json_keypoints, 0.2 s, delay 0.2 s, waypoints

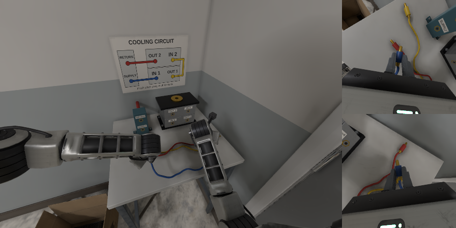R 488 -310 78, 38 -50 -78, -66 -73 14, 16. L 474 13 78, 50 18 -85, 64 -73 22, 16. Base. Head -15 36. Camera 124 -23 541, 78 -21 -59, -26 -97 0
{"right": {"points": [442.7, -250.7, 171.1, 500.5, -297.0, 74.9, 476.3, -323.8, 80.1]}, "left": {"points": [414.3, -9.0, 180.2, 485.7, -0.5, 82.4, 462.3, 26.3, 74.4]}, "base": [0.0, 0.0, 0.000], "head": [-0.261, 0.628]}

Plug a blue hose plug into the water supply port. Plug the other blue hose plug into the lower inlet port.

{"right": {"points": [463.9, -233.0, 169.0, 519.9, -281.6, 74.1, 509.1, -297.9, 78.2]}, "left": {"points": [434.5, 2.0, 177.8, 503.2, 6.1, 79.0, 492.4, 22.2, 74.2]}, "base": [-0.1, 0.0, 0.000], "head": [-0.263, 0.628]}
